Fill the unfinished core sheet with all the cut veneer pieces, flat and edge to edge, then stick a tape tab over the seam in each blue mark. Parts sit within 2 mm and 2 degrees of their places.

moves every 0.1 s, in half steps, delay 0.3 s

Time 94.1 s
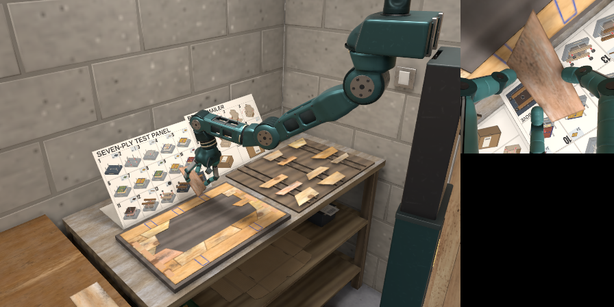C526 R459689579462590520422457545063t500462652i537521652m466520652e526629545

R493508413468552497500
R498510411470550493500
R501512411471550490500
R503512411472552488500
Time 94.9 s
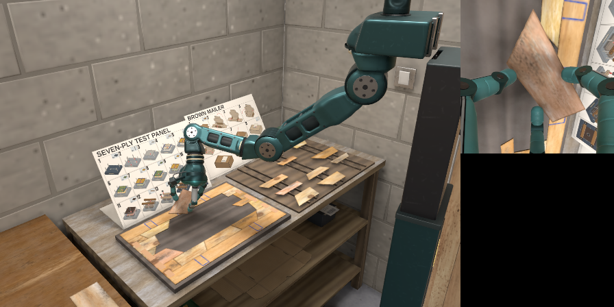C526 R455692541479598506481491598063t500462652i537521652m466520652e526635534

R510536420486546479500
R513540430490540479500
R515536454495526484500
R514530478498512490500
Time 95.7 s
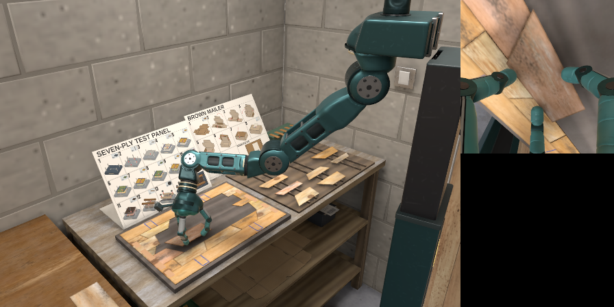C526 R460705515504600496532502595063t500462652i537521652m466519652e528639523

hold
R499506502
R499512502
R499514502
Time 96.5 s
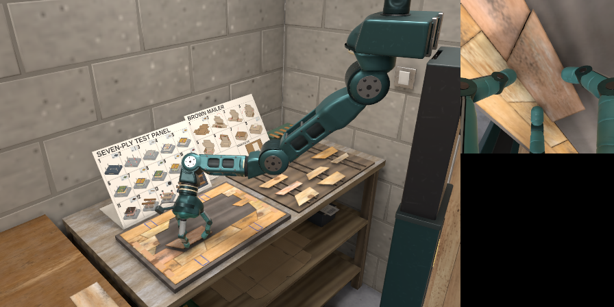C526 R460708516504600496532503595063t500462652i537521652m466519652e527639523

hold
Rt500499500i496498500m501500500
Rt500494500i501500500m496502500
Rt500491501i504502501m493504501
Rt500492501i505503500m493504501
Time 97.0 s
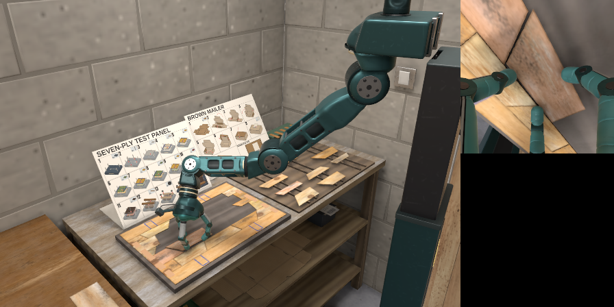C526 R460709516504600496532503595063t500462652i537521652m466520652e527639523

Ri504502500
Rm498501500
hold
R503500499
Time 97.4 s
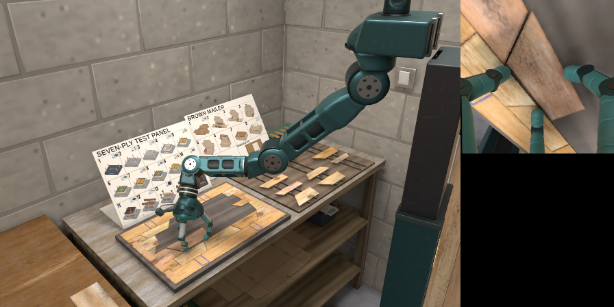C526 R460709516504600496532503595078t500453653i541524653m459523653e527639523

R505500496
R509500491
R509500491
R506500492
hold
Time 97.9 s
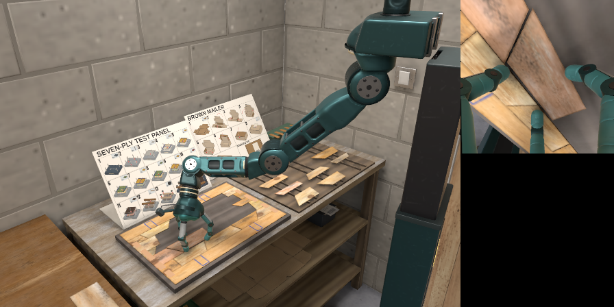C526 R460709515504600496532503595079t500452653i541524653m459524653e528639523

hold
R499500502
R498498504
R498492504
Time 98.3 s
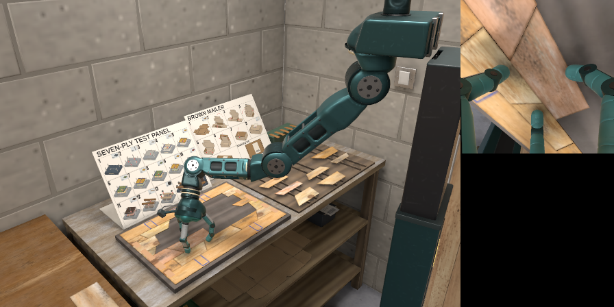C526 R462709514503600496532503595079t500452653i542524652m459524653e530641522

R496484503
R497474501
R500466500
R502466501
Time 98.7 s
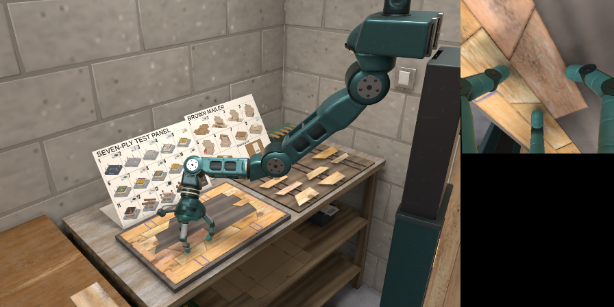C526 R461708514503600496532503595079t500452653i542524652m459524653e529641523

R500470500
R500478500
R500486500
R500492500
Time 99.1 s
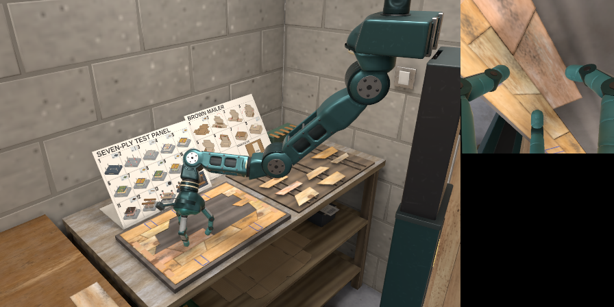C526 R461701514503600496532503595079t500452653i542524652m459524653e530642522

hold
hold
hold
R510498512500502500500t500506500i495497500m505497500
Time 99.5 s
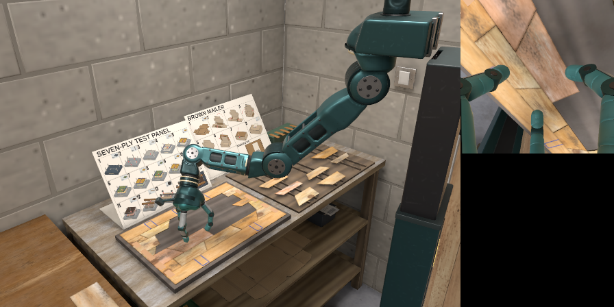C526 R461698514503600496532503595079t500452653i542524652m459524653e530641522

R522494527500506500500t500512500i490494500m510494500
R541494548502512501500t500505500i497498500m503498500
R556496567503516499500t500505499i494496499m506496499
R567498579501518498500t500503500i498499500m502499500
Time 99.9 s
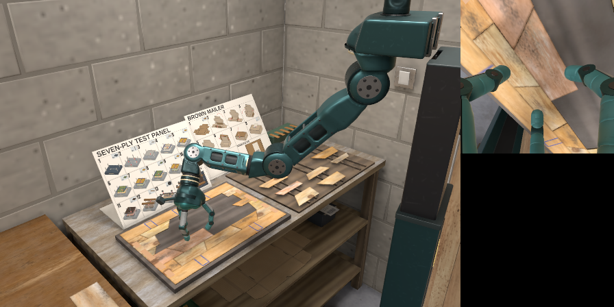C526 R463698516503600496533503594074t500455653i539523652m461523653e531642523

R571498586501522498500t500504500i496498500m504498500
R571498586503524499500t500503500i497498500m503498500
R570498587503526499500t500505498i493496498m507496498
R570500587503526499500t500501500i499499500m501499500
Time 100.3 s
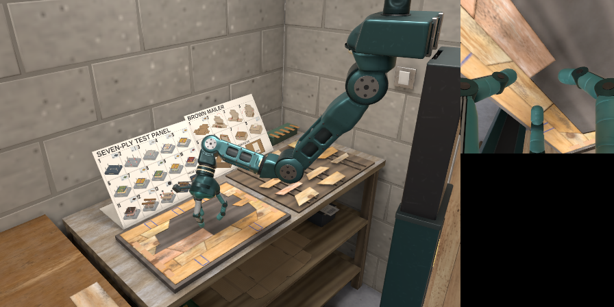C526 R475697531503600496545502589059t500463653i533519652m467519652e541649527

R570500587503526499500t500499500m499501500
R570500587503528499500
R567500588503528499500
R567500588503528499500
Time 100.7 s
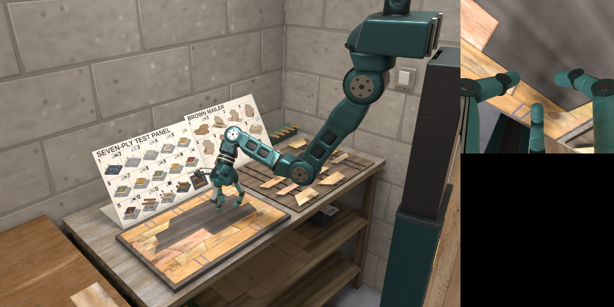C526 R492697552502600497563501577052t500466652i530517652m471517652e556656533

R567500588503530499500
R569500589503530499500
R569500589503528499500
R569500589503528499500
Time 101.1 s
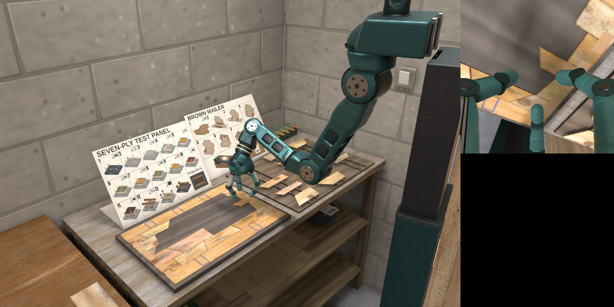C526 R507697572501600498579501562054t500464652i530518652m469518652e564657538

R570500587503528499500
R568500587503526499500
R568500587503524499500
R566502581503524499500
